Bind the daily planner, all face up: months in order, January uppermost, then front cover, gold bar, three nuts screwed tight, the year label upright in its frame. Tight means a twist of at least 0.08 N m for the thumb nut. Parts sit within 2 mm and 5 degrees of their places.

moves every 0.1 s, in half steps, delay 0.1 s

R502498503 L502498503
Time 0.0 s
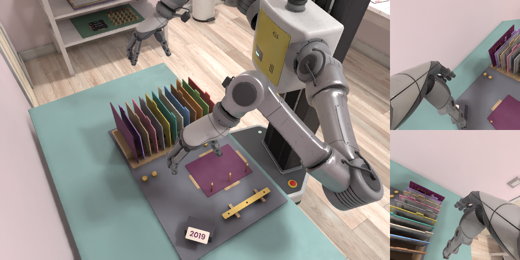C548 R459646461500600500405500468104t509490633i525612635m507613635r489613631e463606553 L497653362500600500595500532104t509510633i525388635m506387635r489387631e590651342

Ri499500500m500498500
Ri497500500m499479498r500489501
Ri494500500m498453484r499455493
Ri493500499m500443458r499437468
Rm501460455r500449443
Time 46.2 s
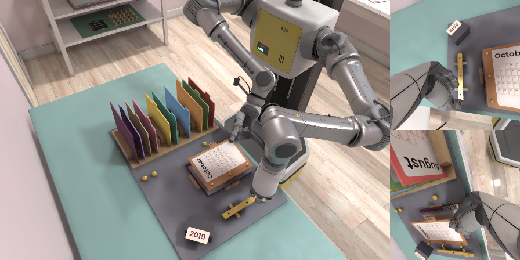C548 R529698414458521412493596526000t518546633i518558635m507548568r489547560e502618497 L547690367524583550534444576032t515473634i525425635m507425635r489456571e626653391

R500498503t503538478
Rt503537478
Rt503537478
Rt503537478
Rt503537478
Rt503537478
Rt501520491i505474487
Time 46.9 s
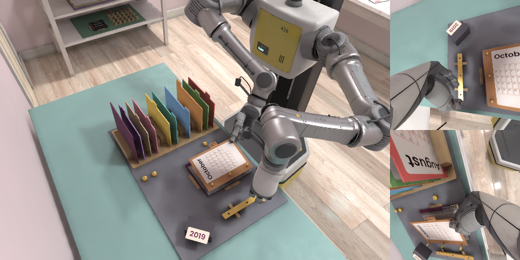C548 R529698414458523412492595529000t518546633i518558635m507548568r489547560e503618496 L547690367524583550534444576032t515473634i525425635m507425635r489456571e626653391

Rt500501500i500499500
Rt500500499i500501500
Rt500500499i500501500
Ri500500499
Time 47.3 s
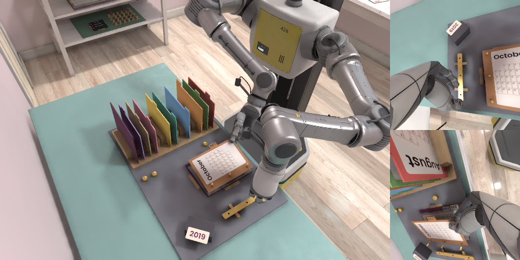C548 R529698414457523412492595529000t517543634i518560636m507548568r489547560e503618496 L547690367524583550534444576032t515473634i525425635m507425635r489456571e626653391

Rt500500499i500501500
Rt500498500i500503500
hold
R502498506
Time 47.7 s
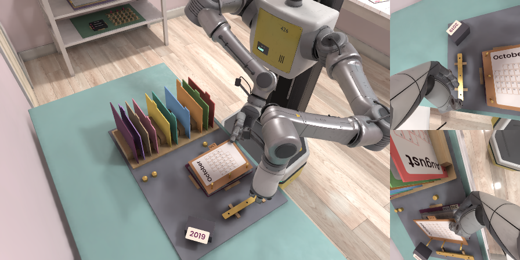C548 R529698414457523412492595529000t517542633i518562636m507548568r489547560e503618496 L547690367524583550534444576032t515473634i525425635m507425635r489456571e626653391

R504498509e504496499
R507494517i500499499
R511492526501498502500
R507476534502494506500i500499500
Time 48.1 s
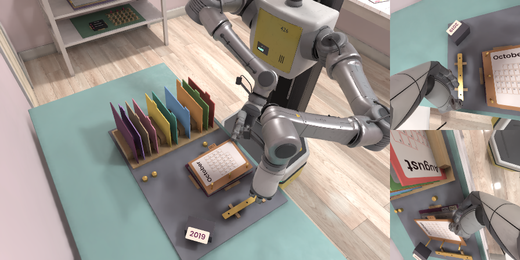C548 R530698416458523412492595529000t517541633i518563635m507548568r489547560e504617497 L547690367524583550534444576032t515473634i525425635m507425635r489456571e626653391

R497448534501490512500
R483416534503482518500m500500501
R467392533505476524500t500498501m500499505r500498505e477420561
R452388529505472528500r500497507e472418574
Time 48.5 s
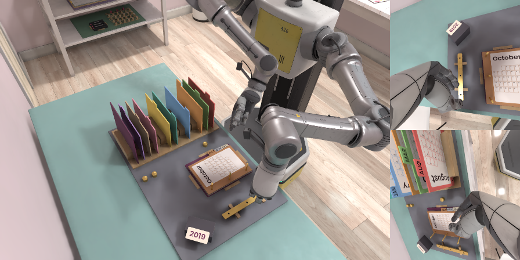C548 R529685423465520408479593529000t517541633i518562636m507548569r489547560e502607502 L547690367524583550534444576032t515473634i525425635m507425635r489456571e626653391

R437400525506468533500t500498501m500499508r500497507e464432580
R422422521507466534500r500499506e454450584
R409438521507466534500m500500505e451464586
R401450519507466537500i499501500
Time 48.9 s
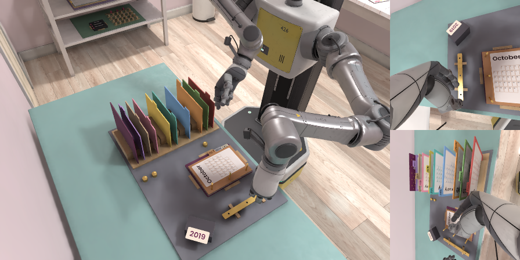C548 R515666427484519403451584525000t517539634i518562636m507547577r489543569e494592520 L547690367524583550534444576032t515473634i525425635m507425635r489456571e626653391

R397456522507464537500m500500502r500500501
R394468524506464535500
R388484529506464535500m500500501e450504588
R382498530507464537500e454510584
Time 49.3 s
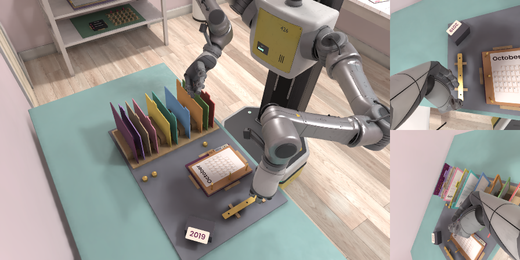C548 R494658431505522403426567512000t517539634i517563636m507547580r489544571e483588540 L547690367524583550534444576032t515473634i525425635m507425635r489456571e626653391

R380504532507464537500e458516579
R380506534507464537500e467516570
R380506534506464535500e477510558
R378510536506464535500e488504538
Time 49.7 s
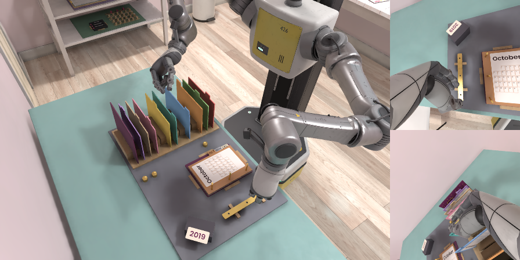C548 R469660438523531408410544492000t517539634i517563636m507547580r489544571e474590558 L547690367524583550534444576032t515473634i525425635m507425635r489456571e626653391

R378516536506466535500
R378526536506466535500
R380536539507466534500
R396546533507468534500
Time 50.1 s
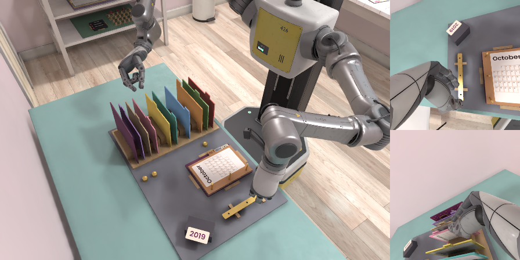C548 R444665445537543418407521469000t517539634i517563636m507547580r489544571e472592564 L547690367524583550534444576032t515473634i525425635m507425635r489456571e626653391

R425552522506470533500
R457550509505474528500
R486538500502482520500
R500522497501490512500
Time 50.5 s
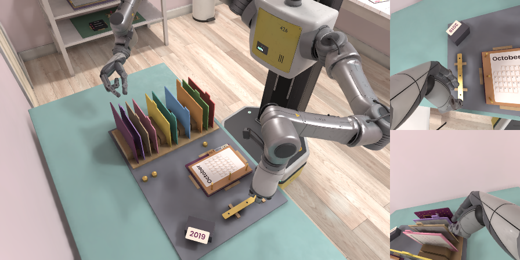C548 R430676450543556429414503450000t517539634i517563636m507547580r489544571e466601562 L547690367524583550534444576032t515473634i525425635m507425635r489456571e626653391

R503508500
hold
hold
hold
hold
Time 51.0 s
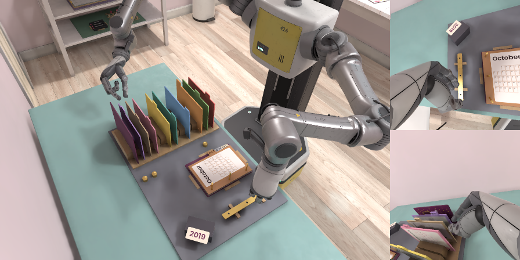C548 R430678449543557430415500447000t517539634i517563636m507547580r489544571e464604562 L547690367524583550534444576032t515473634i525425635m507425635r489456571e626653391

hold
hold
hold
R503498500
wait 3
R505498497
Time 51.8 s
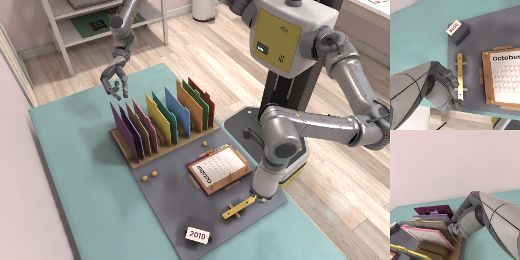C548 R430678449543557430415500447000t517539634i517563636m507547580r489544571e464604562 L547690367524583550534444576032t515473634i525425635m507425635r489456571e626653391

R510500490498498501500
R516504481
R519506474500498500500
R519504472500498500500
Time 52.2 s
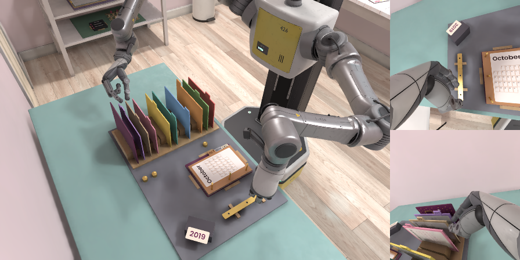C548 R433679446544557431416500446000t517539634i517563636m507547580r489544571e464605560 L547690367524583550534444576032t515473634i525425635m507425635r489456571e626653391

R517504476
R512504486
R508502494
hold
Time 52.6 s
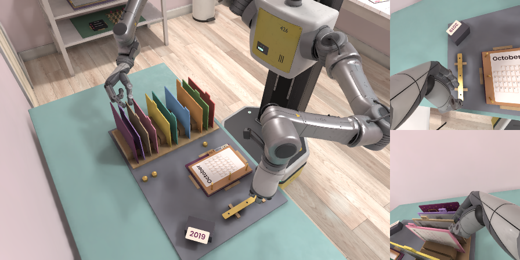C548 R435680441544557431416500446000t517539634i517562635m507547580r489544571e464606556 L547690367524583550534444576032t515473634i525425635m507425635r489456571e626653391

hold
Rt500499500
hold
Rt500501500i500500501
Rt500503500i500496500
Rt501504500i501495500
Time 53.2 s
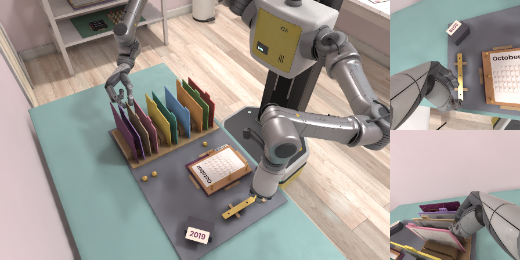C548 R436681441544557431416500446000t517540634i517562636m507547580r489544571e464607556 L547690367524583550534444576032t515473634i525425635m507425635r489456571e626653391

Ri501494499
Rt500499500i500498500
Rt502516494i503483493m500500499r500500499
R501496502t504533484i507468482m500500496r500500497
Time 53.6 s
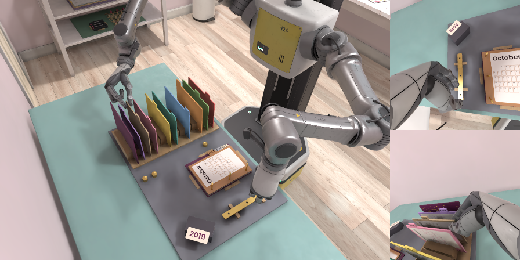C548 R436681441544557431416500446000t517541634i518558636m507547580r489544571e464607556 L547690367524583550534444576032t515473634i525425635m507425635r489456571e626653391

R501488502t506543474i509459472
R500476503t506543474i509461473m500500497r500500497
R501450504t506543474i509461473m500500497r500500497
R502420503t506542474i509460472m500500497r500500497
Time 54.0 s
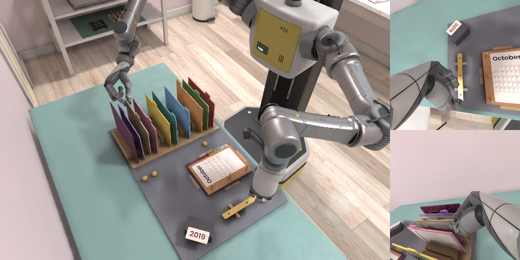C548 R436677441544557431416500446000t518544633i518556635m507547576r489544567e465605556 L547690367524583550534444576032t515473634i525425635m507425635r489456571e626653391

R501390502t506541475m500500497r500500497
R501374502t506541475m500500497r500501497
R508374501500502497500t505541475m500500497r500501497
R519390499500506493500t505540476m500500497
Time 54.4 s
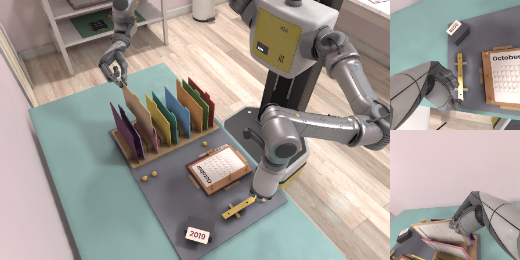C548 R436654441544557431416500446000t518545633i518557635m507547572r489544563e476590554 L547690367524583550534444576032t515473634i525425635m507425635r489456571e626653391

R539424492497516482500t505540476m500501497r500501498
R558460488495524472500t505540476
R573484485493530466500t505540476r500501499
R580494482492532461500t505540476m500501499r500501499
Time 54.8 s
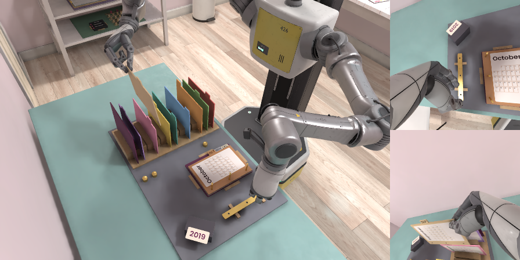C548 R445640438543548423410512458000t518545633i518557635m507548568r489545561e489577552 L547690367524583550534444576032t515473634i525425635m507425635r489456571e626653391

R583500482492534461500t505540476
R586502483494534460500t505540476
R590508482494532460500t505540476
R595514479492532461500t505540476e524492478
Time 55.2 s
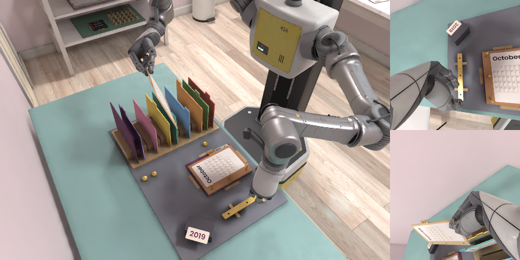C548 R463640433533532411409537480000t518545633i518557635m507549568r489546560e499570550 L547690367524583550534444576032t515473634i525425635m507425635r489456571e626653391

R598520479492532461500t505540476e507504478
R600524478492532461500t505540476i509458471e485520479
R601526477494532460500t505540476e487524465
R601528477494532460500t505540476e507518448
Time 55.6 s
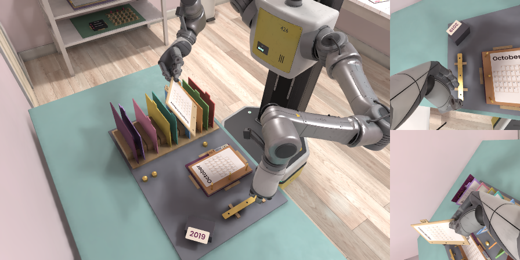C548 R483644427517519403421561498000t518545633i518557635m507549568r489546560e500570547 L547690367524583550534444576032t515473634i525425635m507425635r489456571e626653391

R601536477492532461500t505540476e521516433
R597550477492532461500t505540476e526524423
R591564477491532460500t505540476e527534414
R590574478491534460500t505540476e531542409
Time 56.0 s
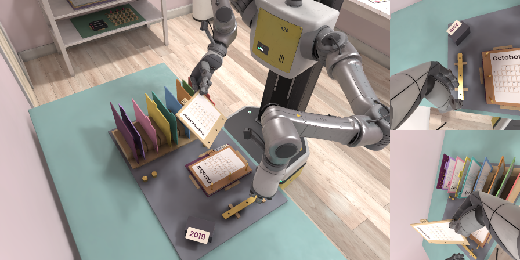C548 R503653421497512401443581511000t518545633i518557635m507549568r489546560e504573534 L547690367524583550534444576032t515473634i525425635m507425635r489456571e626653391

R586578480492532461500t505540476e531550409
R582578481493532463500t505540476e530556415
R567584484493530466500t505540476e525562421
R553588489492526469500t505540476e518566428
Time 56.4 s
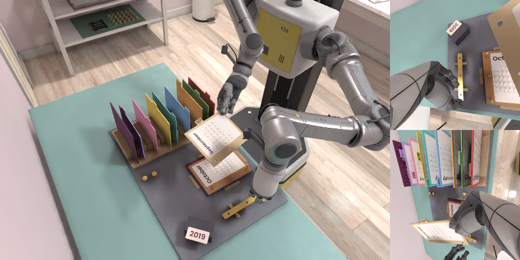C548 R520670416476511404471594517000t518545633i518557635m507549568r489546560e511583516 L547690367524583550534444576032t515473634i525425635m507425635r489456571e626653391

R540588491493524470500t505540476e510566439
R533582494495520472500t505540476e506566447
R522562497496514481500t505540476
R514538500496510488500t505540476
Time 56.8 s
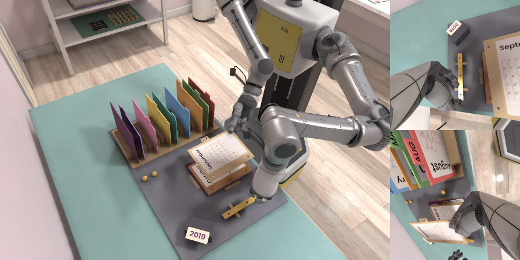C548 R528689414462513408494599516000t518545633i518557635m507549568r489546560e515596503 L547690367524583550534444576032t515473634i525425635m507425635r489456571e626653391

R507518503t505540476
Rt505540476
Rt505540476
Rt505540476
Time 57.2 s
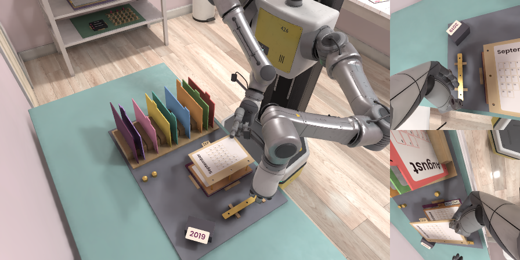C548 R529692414460513409498599515000t518545633i518557635m507549568r489546560e515600499 L547690367524583550534444576032t515473634i525425635m507425635r489456571e626653391

Rt505540476
Rt505540476
Rt505540476
Rt505540476
Rt505540477
Rt505540477
Rt505539477
Rt505539476
Rt505539476
Rt505539476
Rt505539476
Rt505539476
R501500504499502498500t505539477
R501504504t505539477
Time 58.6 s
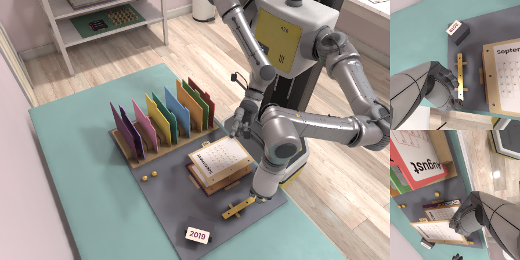C548 R529692414460513409498599515000t518545633i518557635m507549568r489546560e515600500 L547690367524583550534444576032t515473634i525425635m507425635r489456571e626653391

R501508504499502498500t505539477
R501510504499502496500t505539477
R501510504t505539477
R500506503t505539477
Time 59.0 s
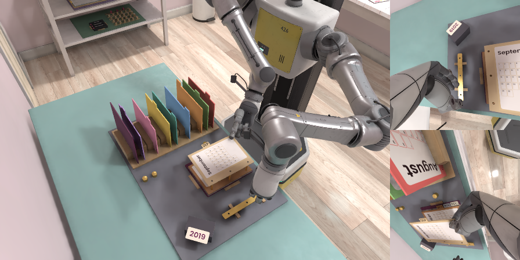C548 R529695414458514410501599515000t518545633i518557635m507549568r489546560e514602499 L547690367524583550534444576032t515473634i525425635m507425635r489456571e626653391

R501504504t505539477
R502504503t505539477
R502504503t505539477
R498504501t505539477
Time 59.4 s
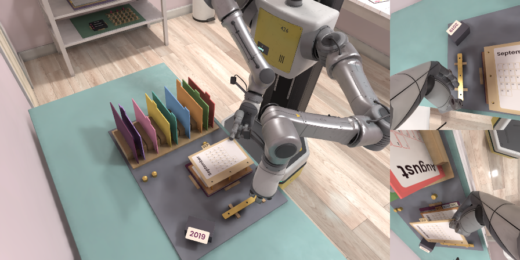C548 R529696414459514410501599515000t518545633i518557635m507549568r489546560e514603498 L547690367524583550534444576032t515473634i525425635m507425635r489456571e626653391

Rt505539477
R500500503501500502500t505539477
R502500503504500502500t505539477
R502500503505500504500t506539477i510457470
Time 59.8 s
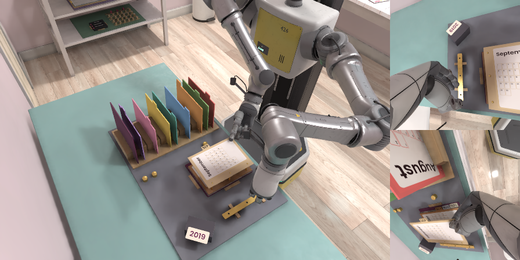C548 R529697414458515410501599516000t518545633i518557635m507549568r489546560e514603498 L547690367524583550534444576032t515473634i525425635m507425635r489456571e626653391

R501500502507500507500t505539477
R502502499510500507500t505539477
R502502499510500507500t505539477e497518492
R501500502509500506500t505539477e488522494
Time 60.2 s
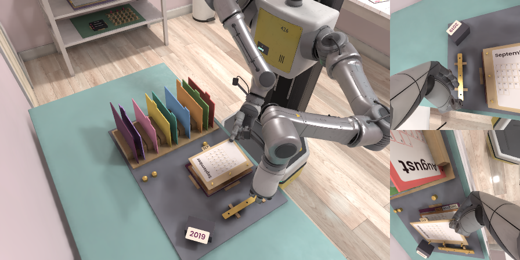C548 R529698414458519411496597522000t518545633i518557635m507549568r489546560e516604497 L547690367524583550534444576032t515473634i525425635m507425635r489456571e626653391

R501500502505500504500t505538477
Rt505538477
Rt505538477
Rt505539477
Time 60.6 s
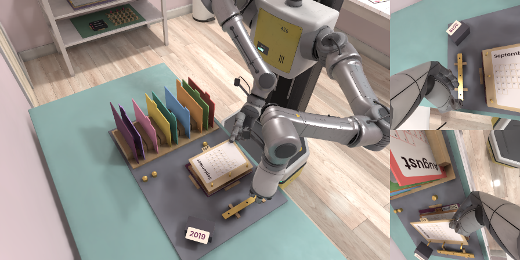C548 R529698414457521412494596526000t518545633i518557635m507549568r489546560e515606496 L547690367524583550534444576032t515473634i525425635m507425635r489456571e626653391

Rt505538477
Rt505538477
Rt505538477
R500498503500500500500t502521491i505476488
Rt500501500i500499500
Rt500500499i500501500
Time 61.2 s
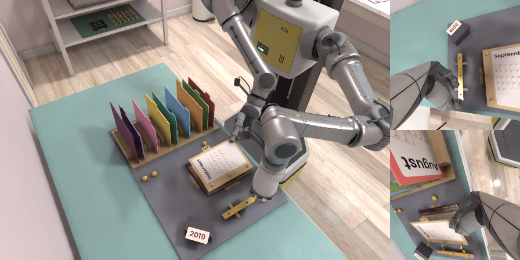C548 R529698414457521412494596526000t518544633i518557635m507549568r489546560e515606496 L547690367524583550534444576032t515473634i525425635m507425635r489456571e626653391

Rt500500499i500501500
Ri500500499
Rt500500499i500500499
Rt500498500i500502500
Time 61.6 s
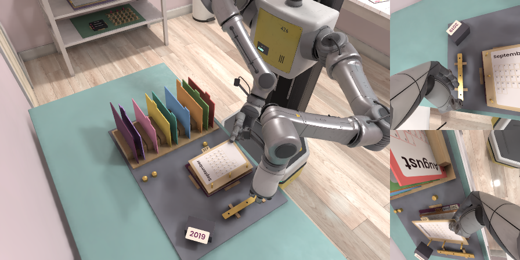C548 R529698414457521412494596526000t517543633i517560635m507549568r489546560e514606496 L547690367524583550534444576032t515473634i525425635m507425635r489456571e626653391

Ri500502500
R502498506
R505496511
R508494519
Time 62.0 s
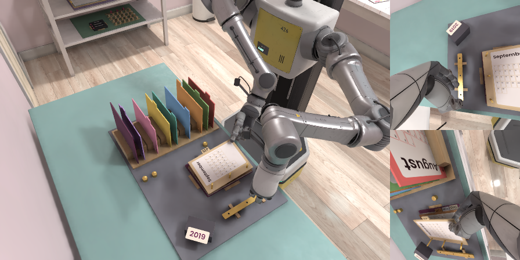C548 R529698414457521412494596526000t517541633i517562635m507549568r489546560e515606496 L547690367524583550534444576032t515473634i525425635m507425635r489456571e626653391

R511492526501500502500i500499500
R509474533502494506500
R497446534501488512500
R482418533503482518500m500500502r500499502
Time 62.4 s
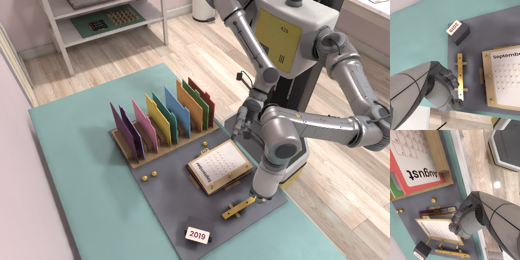C548 R531695420460521411491596527000t517541633i518562635m507549567r489546560e515603498 L547690367524583550534444576032t515473634i525425635m507425635r489456571e626653391

R467392533506476525500t500499501i500501500r500499505
R461388535507472530500t500498501m500498507r500497507e481420577
R456400539506470533500m500498509r500498507e483428579
R454420543506468535500r500499506e480440576
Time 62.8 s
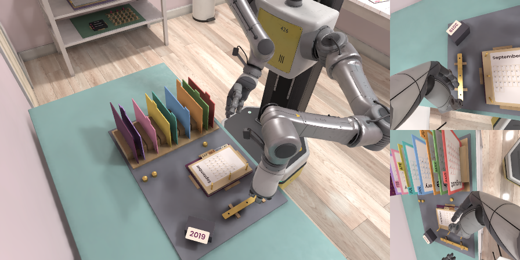C548 R525673426473518405468591526000t517539634i518562635m507547573r489544566e511587512 L547690367524583550534444576032t515473634i525425635m507425635r489456571e626653391

R452438546507466537500m500501504e477452575
R452450549507466537500m500500502e477460575
R450456550507466537500m500500502r500500501e476466576
R450468558507464537500e471472577
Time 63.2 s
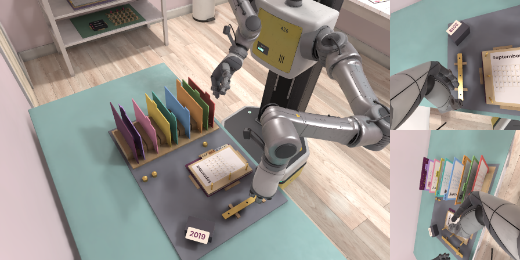C548 R516661436494518402439577518000t517539634i518562635m507547579r489544571e507575529 L547690367524583550534444576032t515473634i525425635m507425635r489456571e626653391

R449484566507464537500e467480575
R449496573507466537500e465490574
R451504576507466537500e460498578
R451506576506466535500e454506584
